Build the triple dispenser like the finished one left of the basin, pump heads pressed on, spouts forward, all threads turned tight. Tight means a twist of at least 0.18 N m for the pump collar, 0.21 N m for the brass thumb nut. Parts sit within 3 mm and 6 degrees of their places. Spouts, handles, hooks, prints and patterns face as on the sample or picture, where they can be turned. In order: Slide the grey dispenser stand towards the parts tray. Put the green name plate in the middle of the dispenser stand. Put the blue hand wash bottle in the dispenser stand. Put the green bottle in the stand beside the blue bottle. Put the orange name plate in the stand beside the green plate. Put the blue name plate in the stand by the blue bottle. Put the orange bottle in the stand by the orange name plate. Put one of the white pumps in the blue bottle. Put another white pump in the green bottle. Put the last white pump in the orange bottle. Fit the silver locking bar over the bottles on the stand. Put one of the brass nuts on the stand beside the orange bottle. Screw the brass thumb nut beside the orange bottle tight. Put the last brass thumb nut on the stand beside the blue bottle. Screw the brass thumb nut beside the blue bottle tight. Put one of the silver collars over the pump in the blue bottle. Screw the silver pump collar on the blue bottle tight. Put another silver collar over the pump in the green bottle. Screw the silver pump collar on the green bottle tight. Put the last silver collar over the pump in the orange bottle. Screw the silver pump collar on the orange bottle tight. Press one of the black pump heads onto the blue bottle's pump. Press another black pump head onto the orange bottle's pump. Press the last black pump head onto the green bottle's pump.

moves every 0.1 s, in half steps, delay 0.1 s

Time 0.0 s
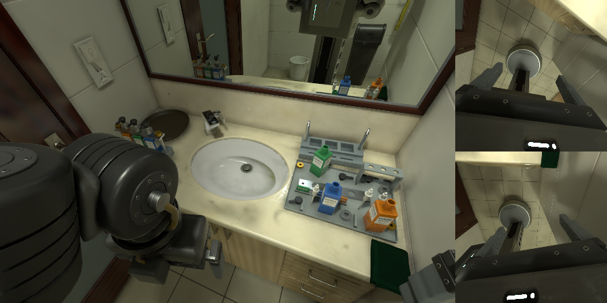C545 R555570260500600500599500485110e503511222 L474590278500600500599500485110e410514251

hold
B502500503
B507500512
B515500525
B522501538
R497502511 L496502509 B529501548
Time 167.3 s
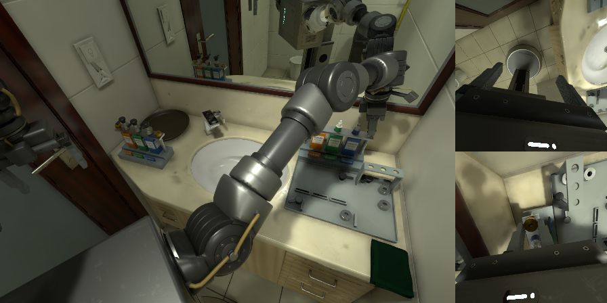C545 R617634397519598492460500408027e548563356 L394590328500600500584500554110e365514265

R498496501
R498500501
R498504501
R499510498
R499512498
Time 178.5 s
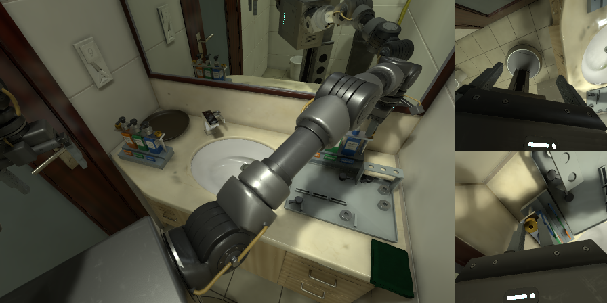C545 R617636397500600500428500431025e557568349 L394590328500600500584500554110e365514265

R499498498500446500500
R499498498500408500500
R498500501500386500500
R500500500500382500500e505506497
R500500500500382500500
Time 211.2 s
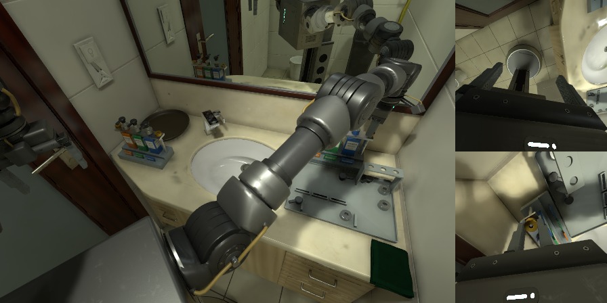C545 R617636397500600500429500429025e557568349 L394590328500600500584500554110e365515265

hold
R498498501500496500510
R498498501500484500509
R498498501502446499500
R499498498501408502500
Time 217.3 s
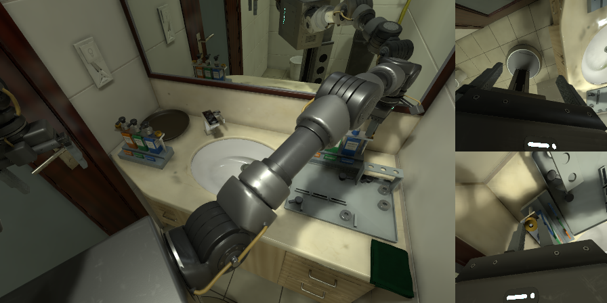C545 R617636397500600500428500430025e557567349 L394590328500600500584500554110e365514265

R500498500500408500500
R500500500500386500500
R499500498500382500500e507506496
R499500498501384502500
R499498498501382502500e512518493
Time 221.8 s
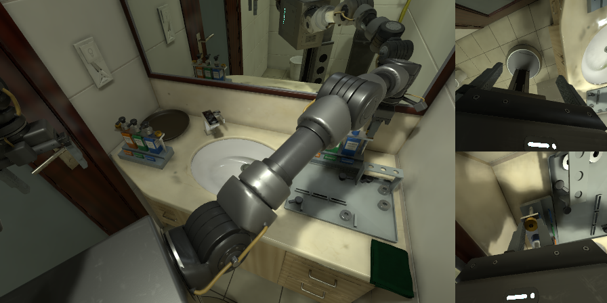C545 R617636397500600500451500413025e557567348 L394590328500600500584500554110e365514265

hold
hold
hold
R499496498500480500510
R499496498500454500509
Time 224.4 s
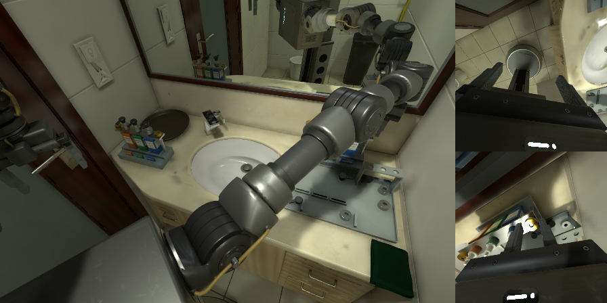C545 R617636397500600500578500437034e562575347 L394590328500600500584500554110e365514265

R500498500500514500500
R498500501500552500500
R498500501500590500500
R498500501500614500500
R498500501500618500492
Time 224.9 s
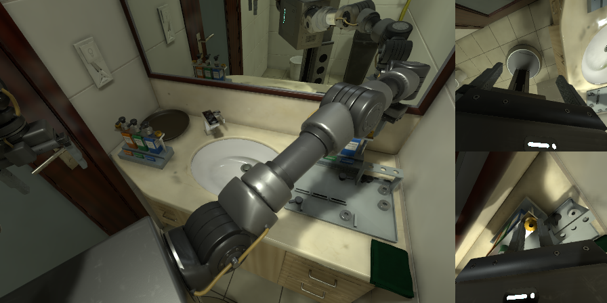C545 R617636397500600500545500411025e560572347 L394590328500600500584500554110e365514265

R498500501500620500500
R498500501500620500500
R498500501501622502500
R500500500500468500500
hold
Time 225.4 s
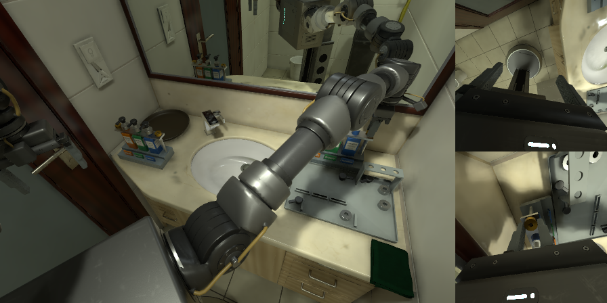C545 R617636397499600500452500412026e557568349 L394590328500600500584500554110e365514265

hold
hold
hold
R503500501500522500500
R503500501500542500500
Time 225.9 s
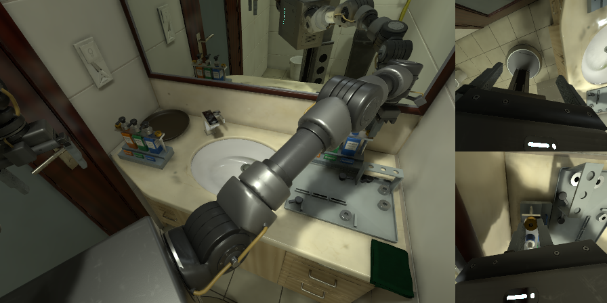C545 R617636397500600500486500401025e558569348 L394590328500600500584500554110e365514265

R502500499500538500500
hold
hold
hold
R500500500499504498521
hold
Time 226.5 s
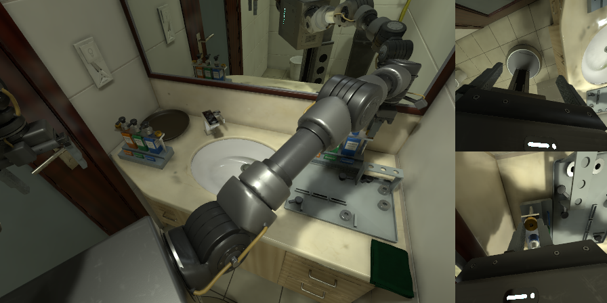C545 R617636397500600500468500405025e558568348 L394590328500600500584500554110e365514265

hold
hold
hold
R500498500
R500490500
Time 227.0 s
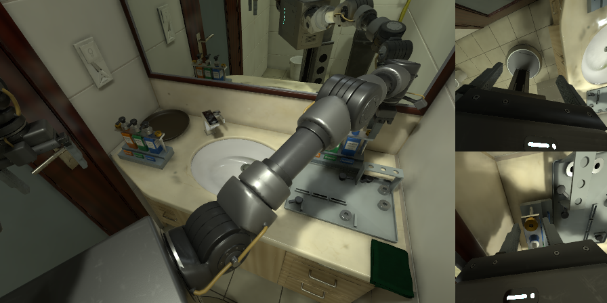C545 R617636397500600499467500406046e558568349 L394590328500600500584500554110e365514265

R499474498
R496468493
R490478483500498500500
R490490478502496499500
R489496476502496499500e493470488
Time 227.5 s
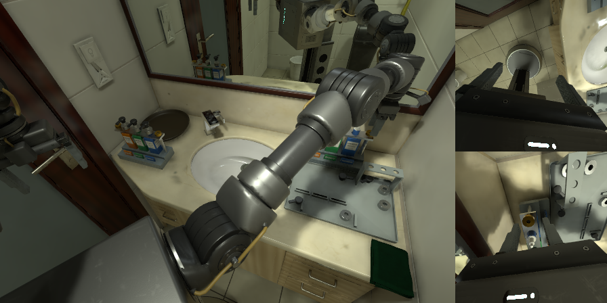C545 R616631395500600500467500405046e557564347 L394590328500600500584500554110e365514265

R483496473500496500500e495480491
R479498470
R474506457499494503500
R460526431499490503500
R446542406500488500500
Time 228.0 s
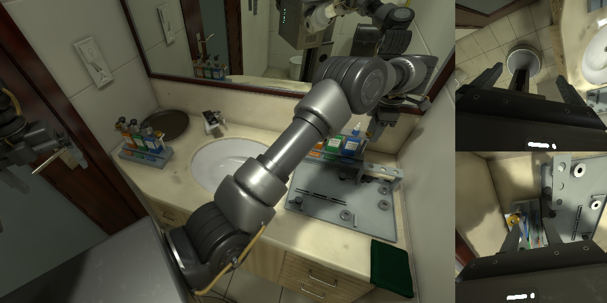C545 R611632386500600500472500404046e553556346 L394590328500600500584500554110e365515265

R438548397500486500500
R437550395500486500500
R439552394498486501500
R439554394498486501500
R439554394498486501500
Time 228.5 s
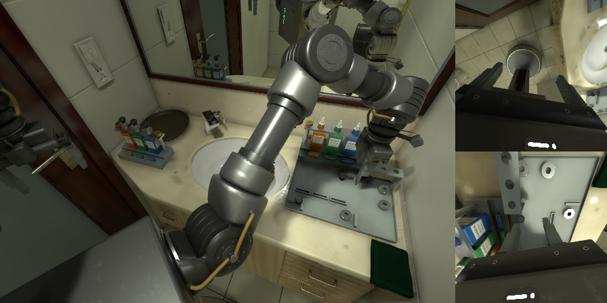C545 R596645360501600500483500401046e538546353 L394590328500600500584500554110e365515265

R442550399498486501500
R447546408498486501500
R458544427499490503500e513514502
R475542455
R488534479500498500500
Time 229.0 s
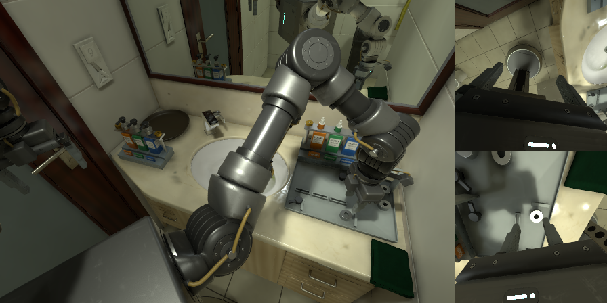C545 R583657338500600500494500400046e536550358 L394590328500600500584500554110e365515265

R496522493
R497510499
R500504500
R500502500
R500502500
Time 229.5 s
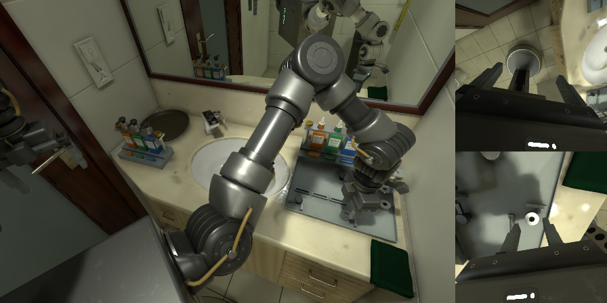C545 R583661337501600500495500400046e538552358 L394590328500600500584500554110e365514265

hold
hold
hold
R501512497500502500500
R501524497
R501534497
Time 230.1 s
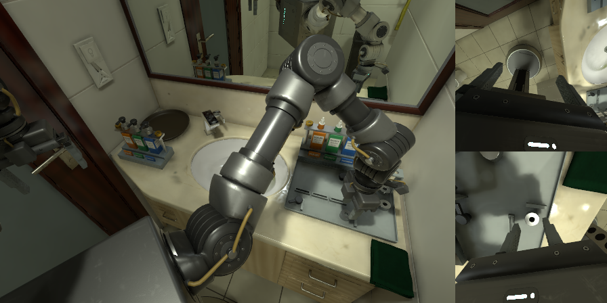C545 R583662337501600500494500400046e538553358 L394590328500600500584500554110e365514265

R500536500
R500530500
R500520500
R500510500
hold
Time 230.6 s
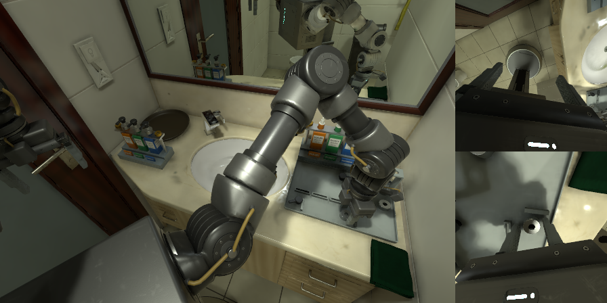C545 R583670337500600500494500400046e542558359 L394590328500600500584500554110e365514265

hold
hold
R499498498500500500481
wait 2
R500500500
hold
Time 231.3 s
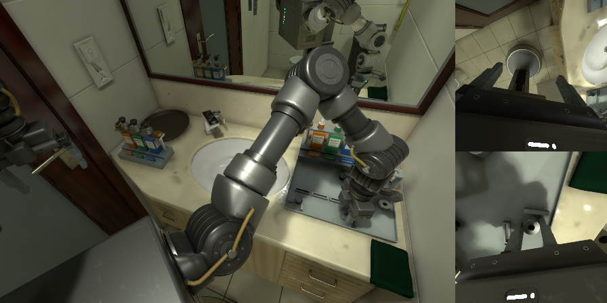C545 R583670337500600500494500400033e542558359 L394590328500600500584500554110e365514265

hold
R500492500500498500493
R500480500500494500504
R502460508500486500500
R506442519500476500500
R515430544500466500500
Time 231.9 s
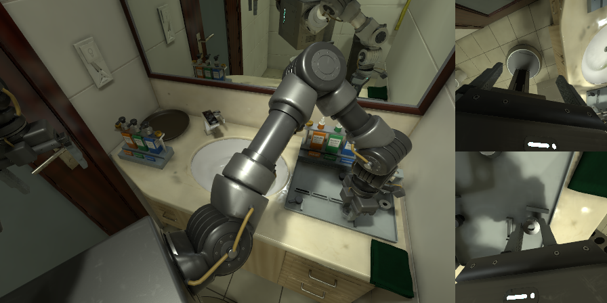C545 R583665338500600500501500400033e540556359 L394590328500600500584500554110e365514265

R526428572500460500500
R537426596500458500500e477468495
R540428606501460502500
R541428607501462502500
R540430606500464500500
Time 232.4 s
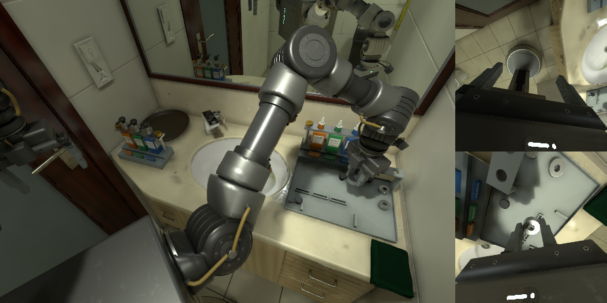C545 R591646359500600500535500406033e534548359 L394590328500600500584500554110e365514265

R538430607502464499500
R538430607502464499500
R540430606502466499500
R539432604502466499500
R538440598502464499500e582556459
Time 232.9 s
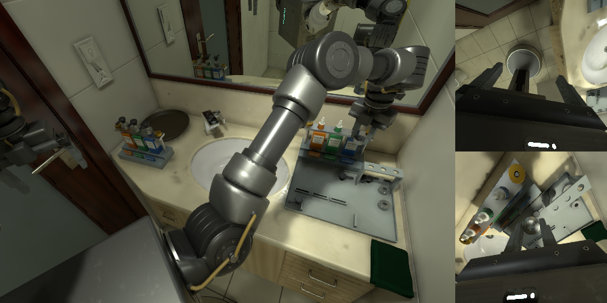C545 R601628386500600499562500421033e541549353 L394590328500600500584500554110e364514265

R533456585502460499500e575578474
R523476563502462499500
R514498533502466499500
R504512511502476499500
R498514501
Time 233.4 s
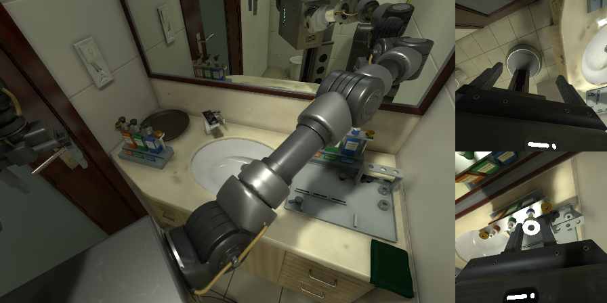C545 R607622401500600500583500444033e557565348 L394590328500600500584500554110e364514265

R499508498
R500504500
R500504500
hold
hold
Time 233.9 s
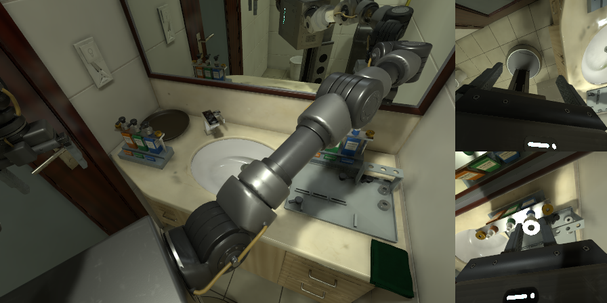C545 R607624401500600501584500446033e557566348 L394590328500600500584500554110e364514265

hold
hold
R500500500
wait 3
R499500498
R500506500
R500510500
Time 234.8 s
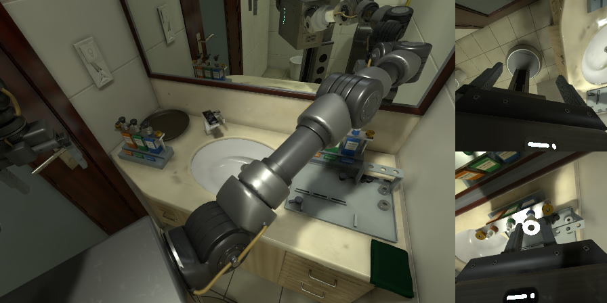C545 R607624401501600501584500446033e557566348 L394590328500600500584500554110e365514265

R500512500
R500512500
R498512501
R497512499
R499512498
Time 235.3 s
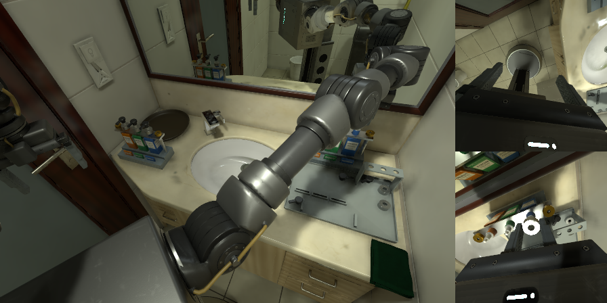C545 R607627401501600501584500446033e557567349 L394590328500600500584500554110e365514265

R500510500
R500510500
R500512500
R500512500
R500512500
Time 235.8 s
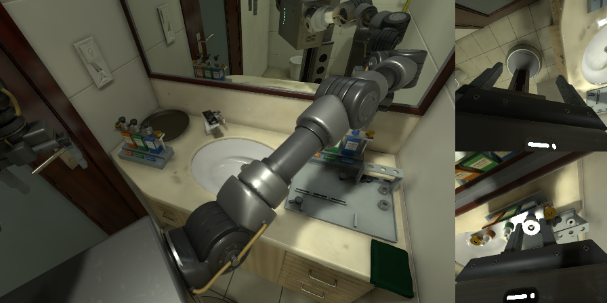C545 R607630401501600501584500446033e557568349 L394590328500600500584500554110e364514265

R498510501
R499510498
R499506498
hold
hold
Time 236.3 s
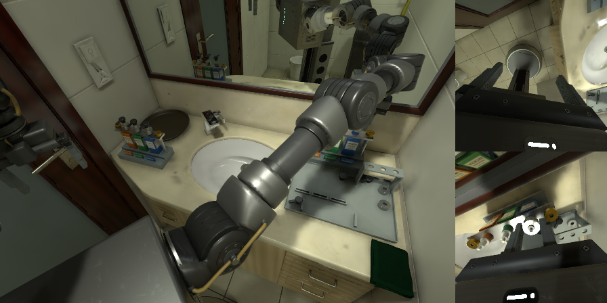C545 R607633401500600501584500446033e557569350 L394590328500600500584500554110e364514265

hold
R500502500
R500504500500506500500
R500504500500540500500
R500500500500578500500
R499500498500600500500
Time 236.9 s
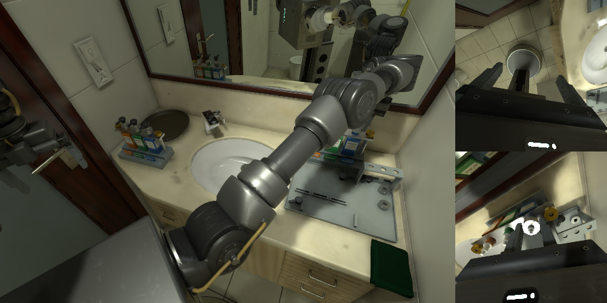C545 R607633401500600500574500432033e557569350 L394590328500600500584500554110e365514265

R499500498500604500500
R501500497500604500500
R502500499500604500500
R499500498500602500500
R499500498500602500500
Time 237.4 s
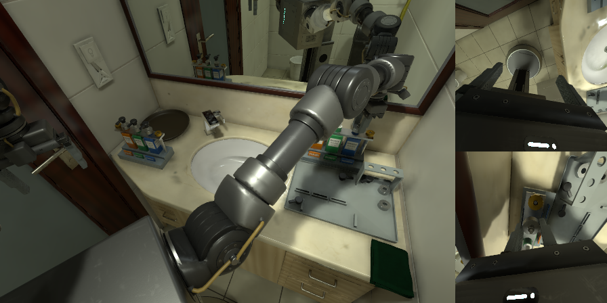C545 R607634401500600500491500400033e553562351 L394590328500600500584500554110e365514265

R499500498500604500500
R499500498500596500500
R500500500500564500500
R500500500500526500500
hold
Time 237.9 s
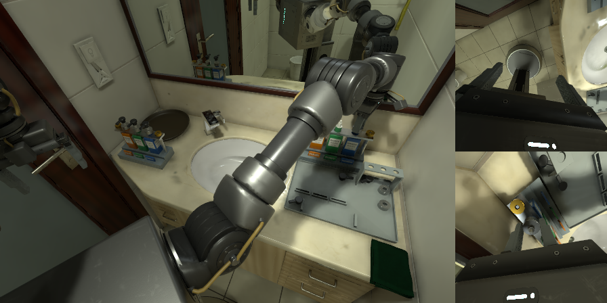C545 R607634401500600500427500432033e551559351 L394590328500600500584500554110e365514265

hold
R498500501500496500510
R498500501500484500507
R498500501500444500500
R498502501500404500500
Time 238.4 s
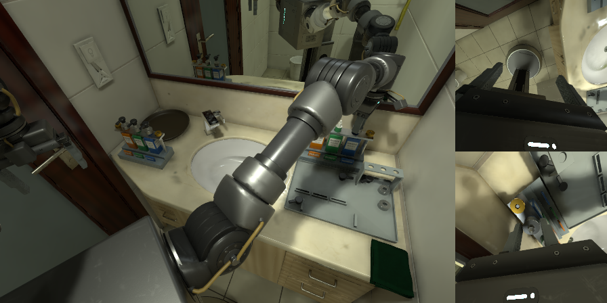C545 R607634401500600500432500427043e551559351 L394590328500600500584500554110e365514265

R498502501500380500500
R500500500500376500500e509516500
R499500498501376502500
R499500498501376502500
R499500498500374500500
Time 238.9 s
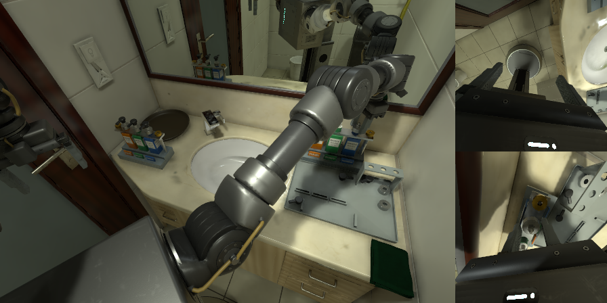C545 R607634401500600500529500404040e553563351 L394590328500600500584500554110e365514265

R500500500500378500500
R500500500500376500500e526542490
R500500500500384500500
R499500498500424500500
hold
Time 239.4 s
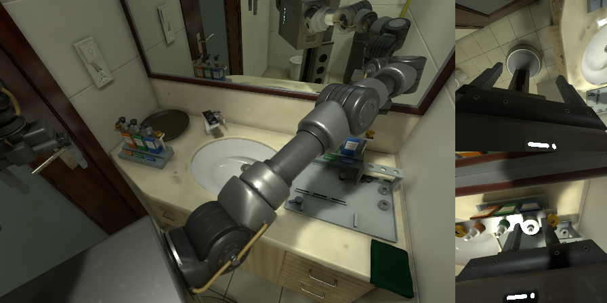C545 R607634401500600501597500477040e559573350 L394590328500600500584500554110e364514265

hold
R498498501500500500500
hold
hold
R499500498500506500487
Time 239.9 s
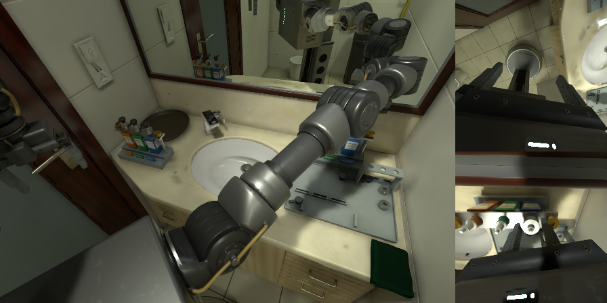C545 R607634401500600501599500483040e560574349 L394590328500600500584500554110e364514265

R499500498500516500500
R500498500500554500500
R500498500500596500500
R500500500500620500500
R500500500500624500494
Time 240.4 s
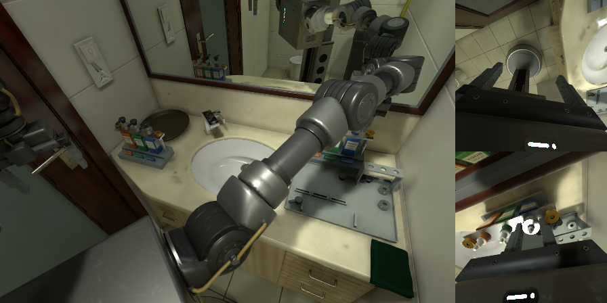C545 R607634401500600500581500441033e557570350 L394590328500600500584500554110e365514265

R500500500500626500500
R500500500500624500500
R500500500500624500500
R500500500500624500500
R500500500500624500500
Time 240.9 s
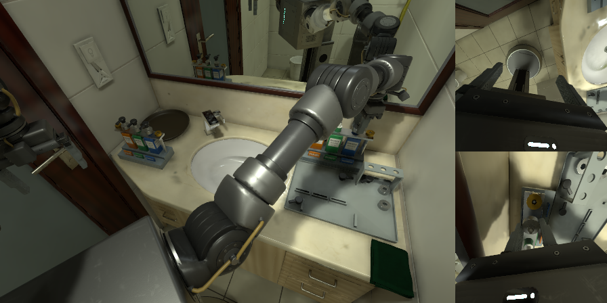C545 R607634401500600500484500401033e552562351 L394590328500600500584500554110e365514265

R500500500500618500500
R499500498500576500500
hold
R500498500500504500500
R500498500500500500500
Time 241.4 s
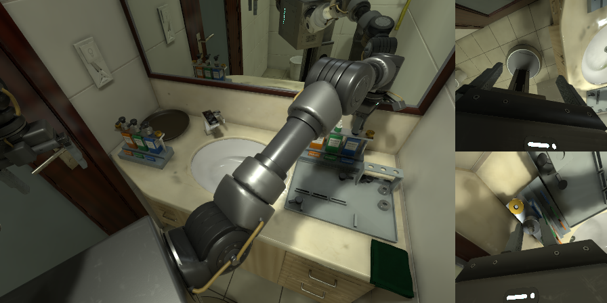C545 R607634401500600500426500432033e551559351 L394590328500600500584500554110e365514265

hold
hold
R499498498500496500510
R499498498500486500508
R500498500500446500500
R500498500500404500500
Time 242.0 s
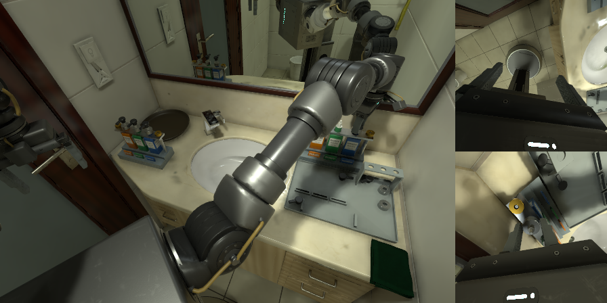C545 R607634401500600500429500430043e551559351 L394590328500600500584500554110e364514265

R500500500500378500500
R500500500500374500500e508514498
R500500500500374500500
R499498498500376500500
R499498498500376500500
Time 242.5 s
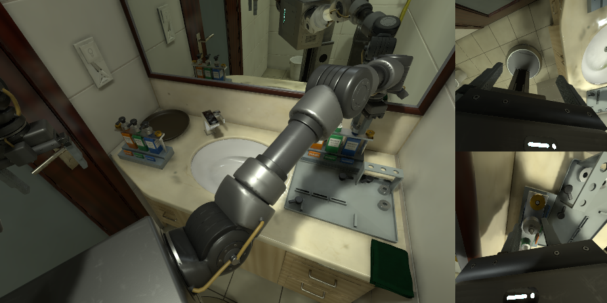C545 R607634401501600500519500402041e553563351 L394590328500600500584500554110e365515265

R499500498501376502500
R500500500501376502500
R500502500500384500500
R499500498500424500500
hold
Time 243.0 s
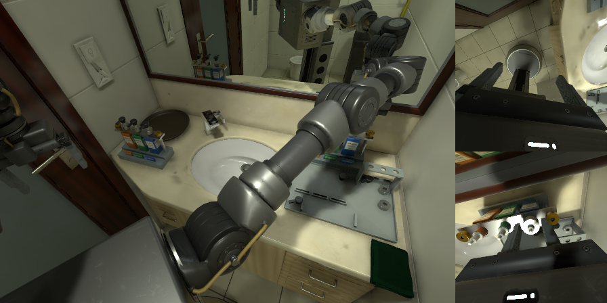C545 R607634401500600501595500470041e559573349 L394590328500600500584500554110e365515265

R497498499500496500500
hold
hold
R500500500500504500487
R500500500500516500500
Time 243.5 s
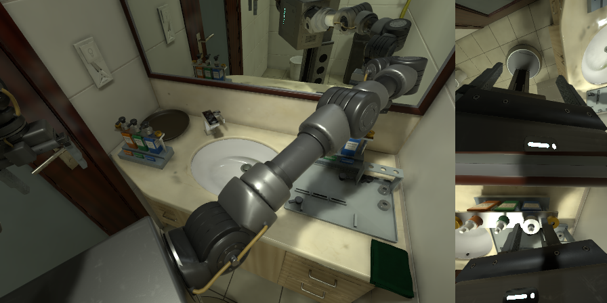C545 R607634401500600501599500483041e560575349 L394590328500600500584500554110e365515265

R500500500500554500500
R500500500500596500500
R500500500500620500500
R500500500500624500494
R500500500500626500500
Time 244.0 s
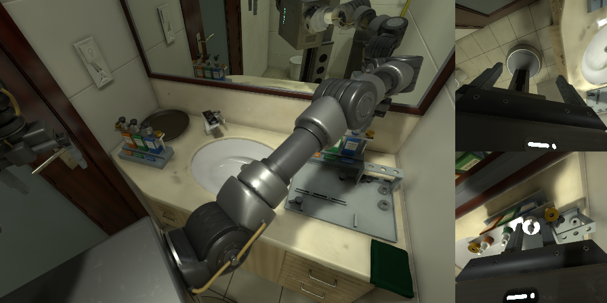C545 R607634401501600500574500433032e556569351 L394590328500600500584500554110e365515265

R500500500501626502500
R500500500501626502500
R500500500500624500500
R500500500500622500500
R500500500500616500500
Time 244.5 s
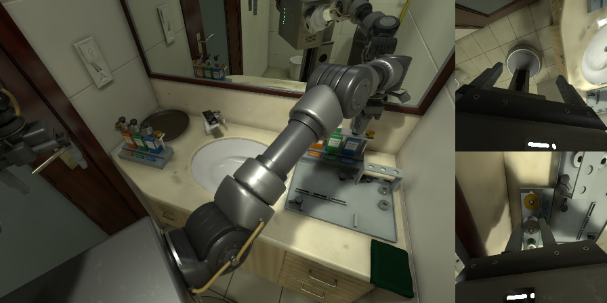C545 R607634401500600500473500404032e552562351 L394590328500600500584500554110e365515265

R500500500500576500500
hold
hold
R500498500500500500500
hold
R499498498502498499510
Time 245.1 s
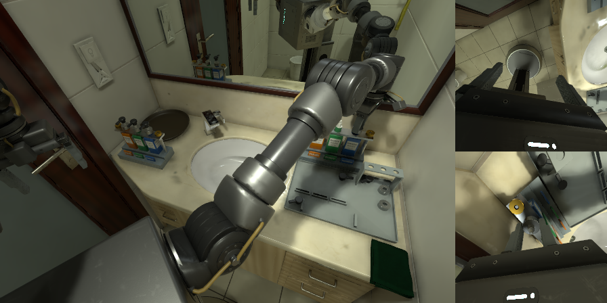C545 R607634401500600499426500433032e551560351 L394590328500600500584500554110e365515265

R497498499502494499508
R498498501500468500500
R501498502500424500500
R502500499500388500500
R501500497500376500500e505510502
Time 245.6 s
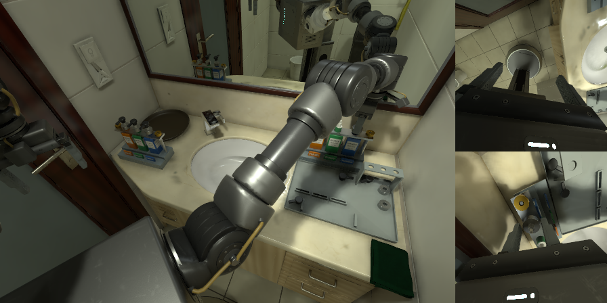C545 R607634401500600500454500411040e551560351 L394590328500600500584500554110e365515265

R499500498500376500500
R498498501500376500500
R500500500500376500500
R500500500500374500500
R499500498500376500500
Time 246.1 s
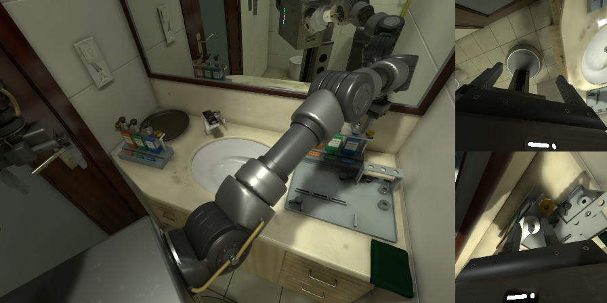C545 R607634401501600500558500419040e554565351 L394590328500600500584500554110e365514265

R499500498500378500500
R499500498500402500500
R499500498498448501500
hold
hold
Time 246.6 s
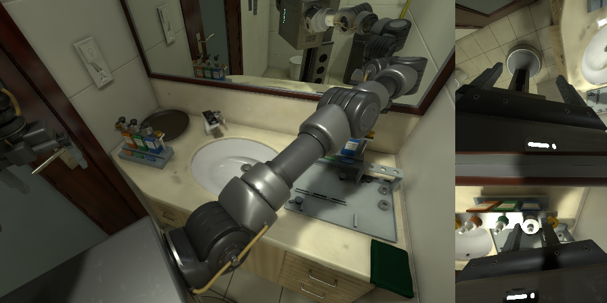C545 R607634401500600500598500483040e560575349 L394590328500600500584500554110e365514265

R498498501
hold
R500498500500500500487
R500500500500504500500
R500500500500514500500
R500500500500554500500
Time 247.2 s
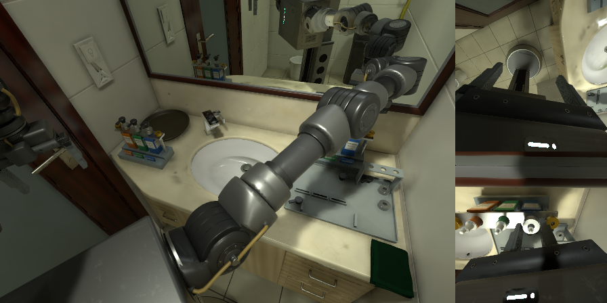C545 R607634401500600500598500482033e560575349 L394590328500600500584500554110e365514265

R500500500502596499500
R500500500500622500494
R500500500500624500500
R500500500500624500500
R499500498502622499500
